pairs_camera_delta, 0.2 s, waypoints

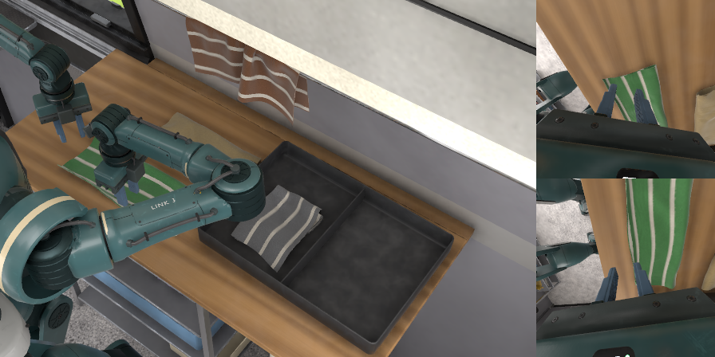R -290 32 1516, -1 63 78, 48 -68 56, 29. L -438 -101 1636, 0 63 78, 93 -29 23, 31. Base. Camera 1290, 0 -63 -78

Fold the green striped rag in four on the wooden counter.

R: position x=-9 y=-5 z=+4 rotation rx=+0.0 ry=+5.0 rz=+6.2 grip=+3 | L: position x=+4 y=-5 z=+4 rotation rx=+0.0 ry=+3.2 rz=+3.9 | base forward=+0 left=+0 turn_left=+0.0
